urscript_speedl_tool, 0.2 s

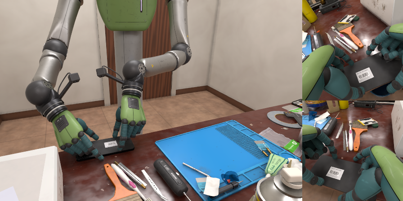R -151 370 496, 58 79 22, 35 0 -94, 59, tips 15 -4 124, 15 97 126, 7 44 75, -10 40 66, -22 39 60. L -92 362 516, -32 94 -13, -34 1 94, 37, tips 16 -10 125, 16 -81 126, 6 -45 65, -10 -41 58, -22 -41 52. Camera 382, 1 41 91, 100 -2 0

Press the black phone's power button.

speedl(in_tool([0.000, 0.000, 0.000, 0.00, 0.00, 0.00]), a=5) # right
rq_move(96) # right
set_thumb([0.000, 0.000, 0.000]) # right
set_index([0.000, 0.000, 0.000]) # right
set_middle([0.000, 0.000, 0.000]) # right
set_ring([0.000, 0.000, 0.000]) # right
set_little([0.000, 0.000, 0.000]) # right
speedl(in_tool([0.003, -0.002, -0.004, 0.00, 0.00, 0.00]), a=5) # left
rq_move(106) # left
set_thumb([-0.002, 0.071, 0.000]) # left
set_index([-0.002, -0.080, -0.004]) # left
set_middle([0.000, 0.001, 0.013]) # left
set_ring([0.000, 0.006, 0.016]) # left
set_little([0.000, 0.005, 0.011]) # left
